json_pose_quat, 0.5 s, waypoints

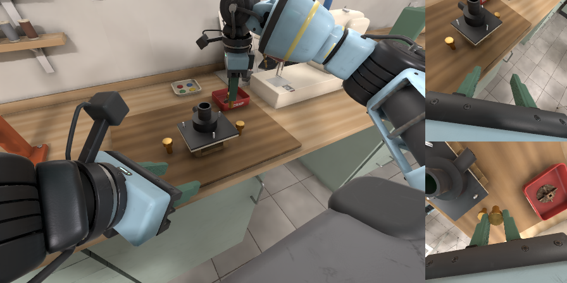R 580 -316 1033, 1 1 -100, 89 -46 0, 25. L 361 -67 1062, 36 -64 -68, -88 -48 -1, 56. Base. Head -29 45. Camera 188 -39 1307, 63 -34 -70, -48 -88 0
{"right": {"position": [0.580, -0.316, 1.033], "rotation": [0.002, -0.855, -0.519, -0.005], "gripper": 0.025}, "left": {"position": [0.361, -0.067, 1.062], "rotation": [0.200, 0.788, -0.469, 0.345], "gripper": 0.056}, "base": [0.000, 0.000, 0.000], "head": [-0.498, 0.779]}

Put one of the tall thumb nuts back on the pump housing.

{"right": {"position": [0.564, -0.268, 1.048], "rotation": [0.000, -0.741, -0.672, -0.003], "gripper": 0.017}}
